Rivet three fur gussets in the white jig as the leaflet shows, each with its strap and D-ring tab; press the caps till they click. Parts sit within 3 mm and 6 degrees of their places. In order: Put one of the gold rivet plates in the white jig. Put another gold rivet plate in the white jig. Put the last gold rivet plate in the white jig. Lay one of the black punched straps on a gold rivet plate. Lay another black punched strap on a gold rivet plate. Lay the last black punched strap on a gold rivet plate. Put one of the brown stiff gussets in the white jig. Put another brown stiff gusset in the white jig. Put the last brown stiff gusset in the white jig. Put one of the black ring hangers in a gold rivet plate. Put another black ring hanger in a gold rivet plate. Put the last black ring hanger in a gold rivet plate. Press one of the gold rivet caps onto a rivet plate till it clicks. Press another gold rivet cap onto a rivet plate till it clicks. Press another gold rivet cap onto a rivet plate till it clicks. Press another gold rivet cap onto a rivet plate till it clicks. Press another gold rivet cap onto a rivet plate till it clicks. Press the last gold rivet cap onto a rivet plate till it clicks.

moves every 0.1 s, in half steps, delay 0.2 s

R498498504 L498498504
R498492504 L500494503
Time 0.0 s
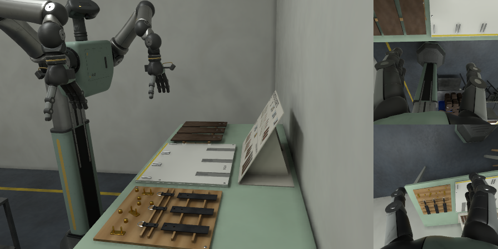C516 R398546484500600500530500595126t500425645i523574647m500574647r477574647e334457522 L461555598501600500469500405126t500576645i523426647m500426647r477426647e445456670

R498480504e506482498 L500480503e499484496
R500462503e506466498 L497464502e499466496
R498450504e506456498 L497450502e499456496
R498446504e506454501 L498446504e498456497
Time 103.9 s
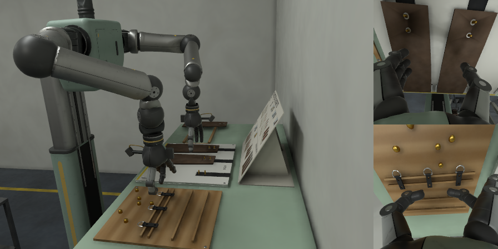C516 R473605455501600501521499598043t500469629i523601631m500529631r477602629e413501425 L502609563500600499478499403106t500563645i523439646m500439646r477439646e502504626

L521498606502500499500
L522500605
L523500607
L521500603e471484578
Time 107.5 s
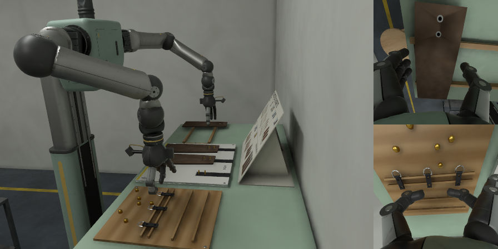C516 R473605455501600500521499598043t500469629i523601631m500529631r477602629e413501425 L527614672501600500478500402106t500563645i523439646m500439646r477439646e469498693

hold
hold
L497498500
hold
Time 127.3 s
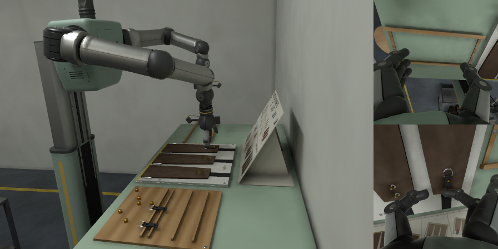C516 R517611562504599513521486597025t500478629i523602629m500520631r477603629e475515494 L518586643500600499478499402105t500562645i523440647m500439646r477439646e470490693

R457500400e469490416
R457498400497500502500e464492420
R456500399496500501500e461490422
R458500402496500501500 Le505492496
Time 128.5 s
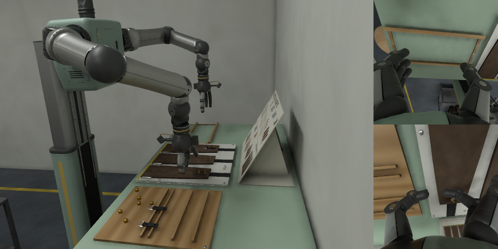C516 R491611497503600506520494598025t500478629i523603629m500520631r477603629e445509442 L518586643500600499478499402105t500562645i523440647m500439646r477439646e470489693

R458498402496500501500
R457498400
R457498400496500501500
R459502406
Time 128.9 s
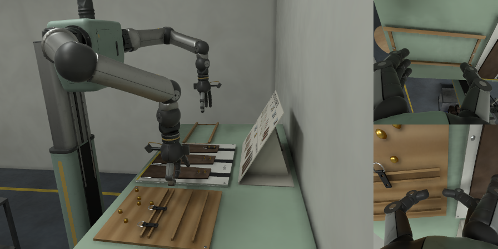C516 R482611472502600503520497598025t500478629i523603629m500520631r477603629e425505430 L518586643500600499478499402105t500562645i523440647m500439646r477439646e470490693

R464508413
R473514436497500500500
R485522469
R496520491
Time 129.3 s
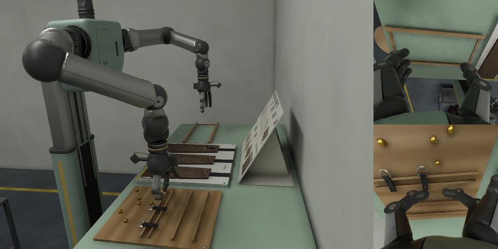C516 R475612454502600502520498598025t500478629i523603629m500520631r477603629e415504426 L518586643500600499478499402105t500562645i523440647m500439646r477439646e470490693

hold
hold
hold
hold
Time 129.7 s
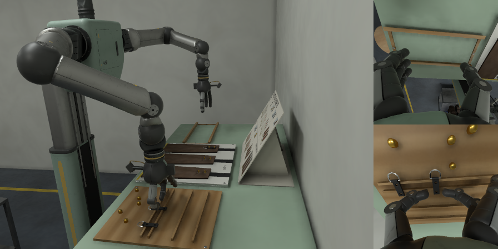C516 R473616450502600501520499598025t500478629i523603629m500520631r477603629e413505426 L518586643500600499478499402105t500562645i523440647m500439646r477439646e470490693

R498508501498502501500
R500516503e519504506
R500518503e519502506
R500516503
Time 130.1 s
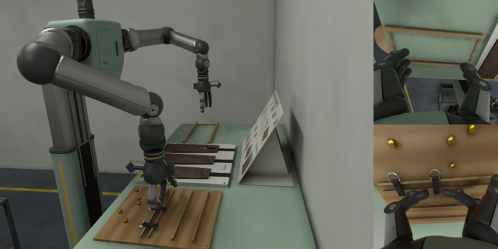C516 R473616450501600500521499598025t500478629i523603629m500520631r477603629e414505426 L518586643500600499478499402105t500562645i523440647m500439646r477439646e470490693

R497510502
hold
hold
hold
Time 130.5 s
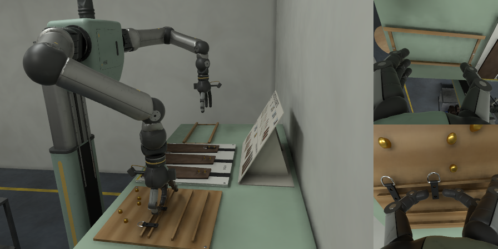C516 R473620450501600500521500598025t500478629i523603629m500520631r477603629e416506427 L518586643500600499478499402105t500562645i523440647m500439646r477439646e470490693

hold
hold
R500500500
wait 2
R498498501
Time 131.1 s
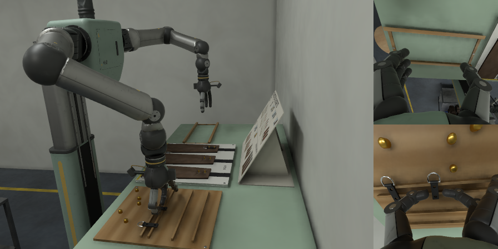C516 R473620450501600500521500598025t500478629i523603629m500520631r477603629e416506427 L518586643500600499478499402105t500562645i523440647m500439646r477439646e470490693

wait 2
Rt500504500m500496500
Rt500505500m500495500
Rt500505500m500495500
Rt500504500m500494500
Rt500503500m500495500
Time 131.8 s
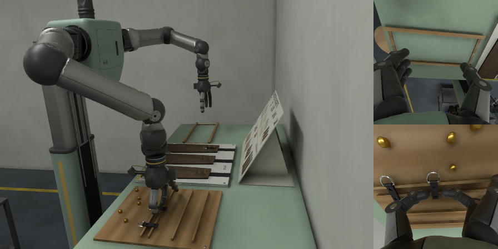C516 R474620451501600500521500598020t500480629i523603629m500518631r477603629e416506427 L518586643500600499478499402105t500562645i523440647m500439646r477439646e470490693

Rt500503499m500494499
Rt500504499m500494499
Rt500504500m500495500
Rt500500499m500498499
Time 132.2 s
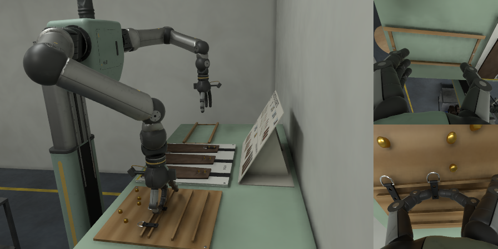C516 R474620451501600500521500598009t500484629i523603629m500511631r477603629e416506427 L518586643500600499478499402105t500562645i523440647m500439646r477439646e470490693

Rt500502497i500496503m500495496r500498502
R498494501t500503497i500494505m500494496r500494505
R498480501t500506497i500494505m500492496r500494505
R501468504i500494505r500494505
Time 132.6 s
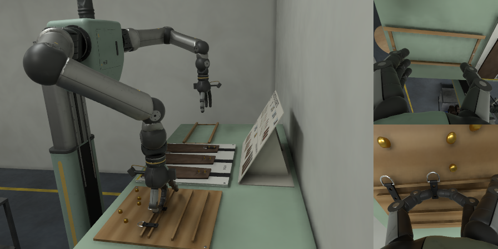C516 R474620451501600500521500598008t500484629i523602630m500510631r477603629e416506427 L518586643500600499478499402105t500562645i523440647m500439646r477439646e470490693

R503460510i500494505m500491496r500494505
R508466524i500493505m500491495r500494505
R516476538503500500500i500493504r500494504
R526488556i500494504r500496503
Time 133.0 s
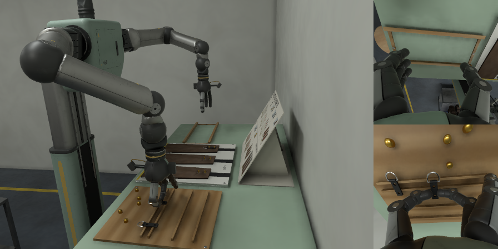C516 R474614452501600500521500598008t500485629i523594636m500510631r477596635e415504426 L518586643500600499478499402105t500562645i523440647m500439646r477439646e470490693

R533494572503500500500i500493504r500497502
R539498591504500499500i500493504r500497502
R542498595504500499500i500496502r500499501e571512533
R544498597504500499500i500497501r500499501e574506537
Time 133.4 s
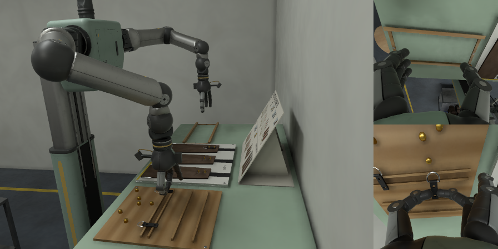C516 R480611466501600502521498598008t500484629i523585642m500510631r477589640e426505430 L518586643500600499478499402105t500562645i523440647m500439646r477439646e470489693

R543498600506500498500
R542498598i500497501r500500499
R542498595504500499500
R544498594506500498500i500497501r500499500
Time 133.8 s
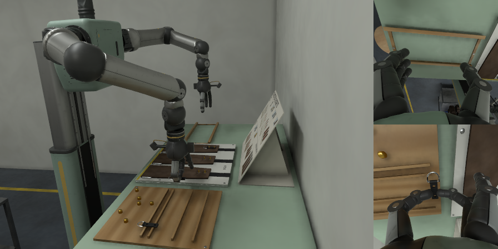C516 R490611487502600506521494598008t500484629i523581644m500510631r477588641e442508440 L518586643500600499478499402105t500562645i523440647m500439646r477439646e470490693

R542500598506500498500i500498501r500494503e564514560
R542500598505500496500e563512566
R545498599505500496500r500494503e562508571
R542498595504500499500r500495502
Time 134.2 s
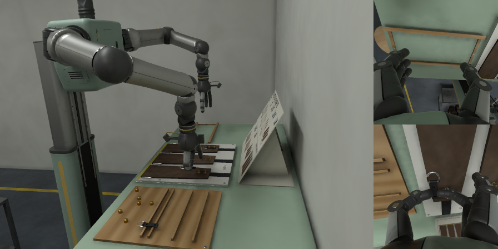C516 R498611506502600509521491597008t500484629i523578645m500510631r477586641e452510449 L518586643500600499478499402105t500562645i523440647m500439646r477439646e470490693

R542496595504500499500
R541500594506500498500
R538506586
R526514563503500498500
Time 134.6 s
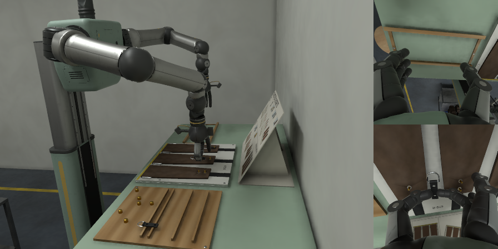C516 R508611528503599512521488597008t500484629i523578645m500510631r477579644e464512465 L518586643500600499478499402105t500562645i523440647m500439646r477439646e470490693

R511522529
R501520504
hold
hold
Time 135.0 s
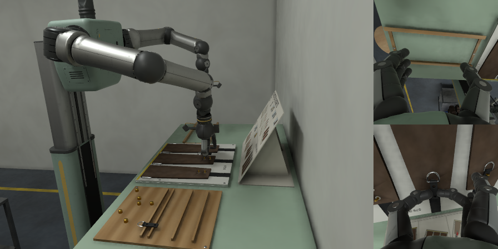C516 R514614542503599514521485597008t500484629i523578645m500510631r477578645e469516477 L518587643500600499478499402105t500562645i523440647m500439646r477439646e470490693

hold
hold
R498500501
R499502498500498500500
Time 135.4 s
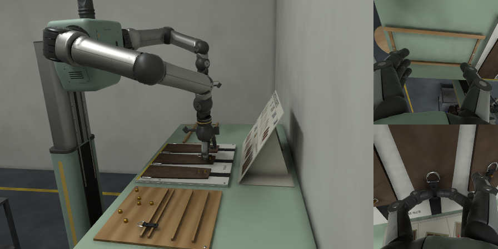C516 R514615541504599514521485597008t500484629i523578645m500510631r477578645e469517477 L518586643500600499478499402105t500562645i523440647m500439646r477439646e470490693

R498504497
R498504497
R497506500
R497508500
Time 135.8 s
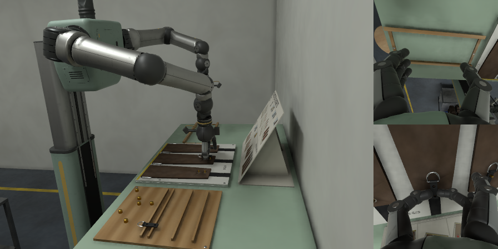C516 R514616542503599514520485597008t500484629i523578645m500510631r477578645e469517478 L518586643500600499478499402105t500562645i523440647m500439646r477439646e470490693

R497506500
R497504500
hold
R498500497
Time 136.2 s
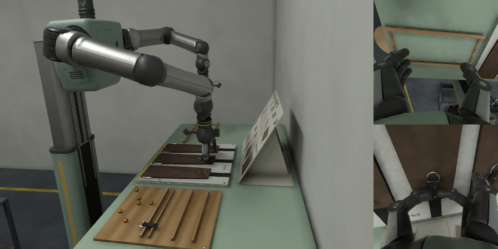C516 R514618542503599514520485597008t500484630i523578645m500510631r477578645e469518478 L518586643500600499478499402105t500562645i523440647m500439646r477439646e470490693

hold
hold
hold
R497498500
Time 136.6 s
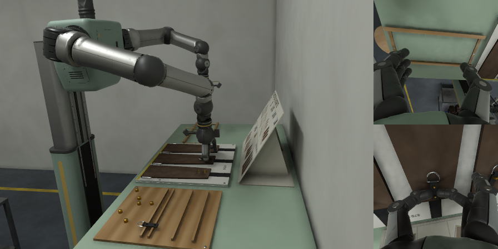C516 R514618542503599514520485597008t500484630i523578645m500510631r477578645e469518478 L518586643500600499478499402105t500562645i523440647m500439646r477439646e470490693

hold
R496498498
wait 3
Rt500503498m500495497
Rt500500501m500499500
Rt500499500m500501500
hold
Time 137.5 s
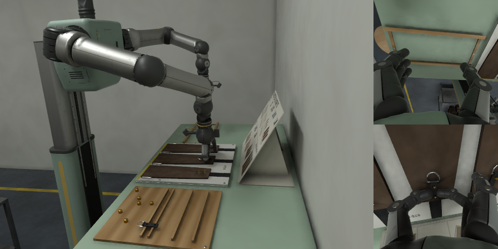C516 R514618541503599514520485597008t500484630i523578645m500510631r477578645e469518478 L518586643500600499478499402105t500562645i523440647m500439646r477439646e470490693

Rt500498500m500502500
Rt500496500i500511494m500506500r500511494
Rt500493499i500516491m500509499r500517491
Rt500495499i500516490
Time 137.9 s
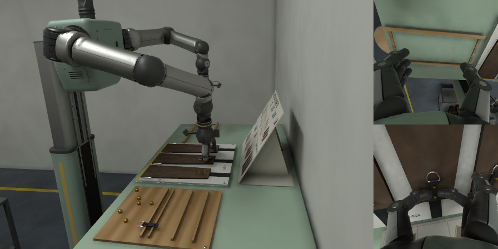C516 R514618541503599514520485597011t500483630i523578645m500511631r477579644e469518478 L518586643500600499478499402105t500562645i523440647m500439646r477439646e470490693

Ri500515490m500505500r500513491
Rt500499500i500509493
Ri500507495
Rr500504497
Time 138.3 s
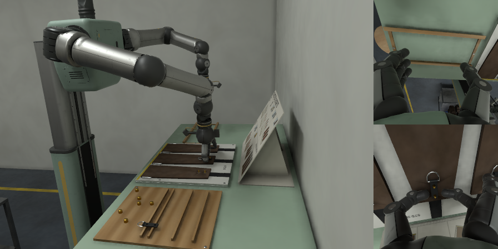C516 R514618541503599514520485597023t500478629i523596635m500519630r477596635e469518478 L518586643500600499478499402105t500562645i523440647m500439646r477439646e470490693

R497492500t500501500
R497478500
R492468486r500502498
R484464465e494472468
